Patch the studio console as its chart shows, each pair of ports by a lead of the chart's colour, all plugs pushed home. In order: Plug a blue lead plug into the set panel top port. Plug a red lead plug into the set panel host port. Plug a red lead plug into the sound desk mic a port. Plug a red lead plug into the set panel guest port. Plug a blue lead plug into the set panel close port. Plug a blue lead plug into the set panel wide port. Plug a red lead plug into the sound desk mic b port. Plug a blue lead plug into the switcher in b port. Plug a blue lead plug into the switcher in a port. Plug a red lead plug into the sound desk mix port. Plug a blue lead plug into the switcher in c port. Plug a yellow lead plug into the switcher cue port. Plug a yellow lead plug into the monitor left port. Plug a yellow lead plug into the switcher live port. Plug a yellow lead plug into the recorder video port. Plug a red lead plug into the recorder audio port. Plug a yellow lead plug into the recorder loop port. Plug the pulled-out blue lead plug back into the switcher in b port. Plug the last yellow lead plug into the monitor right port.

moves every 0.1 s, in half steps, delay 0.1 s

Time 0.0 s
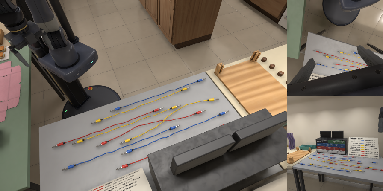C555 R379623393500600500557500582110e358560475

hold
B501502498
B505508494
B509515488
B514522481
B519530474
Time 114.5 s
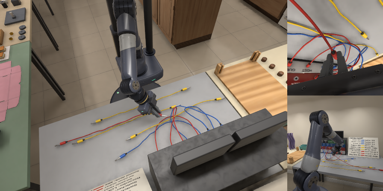C555 R504701360553582479536500593012e470602441

R510480439500538500500
R510482439500536500500
R510488439500536500500
R510490439500538500500
R510496439500538500500
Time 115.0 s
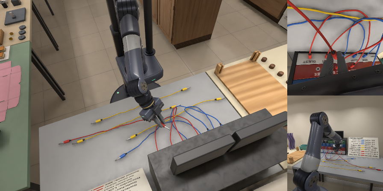C555 R507697343543582463566499575012e473604437

R509498442497536499500
R510504448497536499500
R507508456500536500500
R507514461500538500500
R504516469500534500500
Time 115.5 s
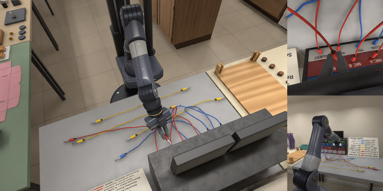C555 R510699329527582450588500548012e478608431

R504514478500526500500
R503510487499518498500
R502504495
hold
hold
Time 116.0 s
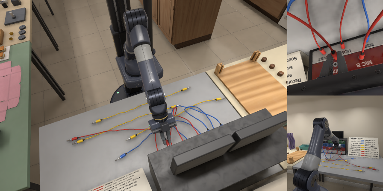C555 R511702326520582446594500535012e480610428

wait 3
R499500503501502502500
hold
R499500503500500500500
hold
R498498501
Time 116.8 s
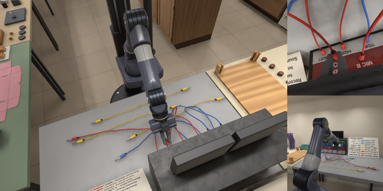C555 R511702326520582446594500534012e480610428

hold
R496498496
R490496489
R487494484500502500500
R489494483
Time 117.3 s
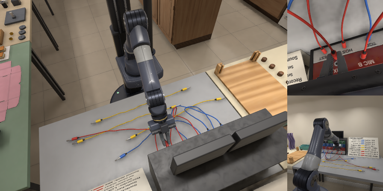C555 R509701323519582446594500534012e480610427

R496496484
R502496486
R505498484
R506498481
R507498479
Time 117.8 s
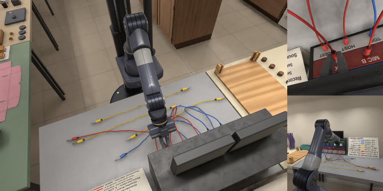C555 R510701319519582446594500534012e480612424

R508498480
R507498479
R508498476497500499500
R509498473
R509498478
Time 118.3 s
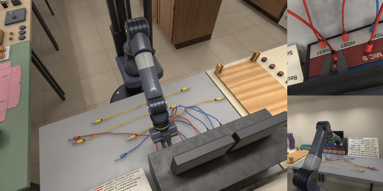C555 R512701314519583447594500534012e482616419

R505496484
hold
hold
R502496495
R500496500496502497514
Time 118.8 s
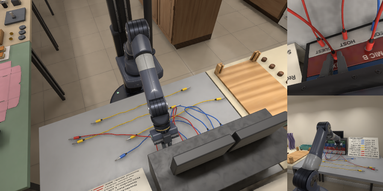C555 R512701313519583447594500534012e482616419

hold
R499500503497500499500
hold
R496494504
R482480513500506500500
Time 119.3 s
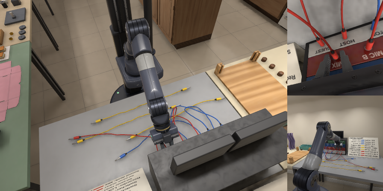C555 R512701313519582446594500533026e482615420

R469468522500516500500
R458468523500524500500
R447476520500532500500
R442484514500536500500
R440492510500536500500
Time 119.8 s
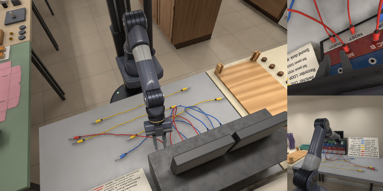C555 R500694318506582443600500510026e479610427

R437498507500536500500
R436500506500536500500
R437504505500538500500
R439508504501538502500
R438512502501536502500
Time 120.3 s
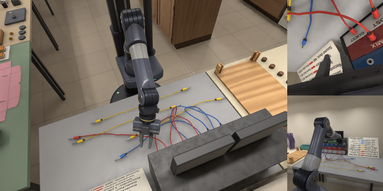C555 R483695319486582445597500475026e477610427

R438514502500536500500
R440518501500536500500
R445522501500536500500
R446526500500536500500
R449528501500536500500
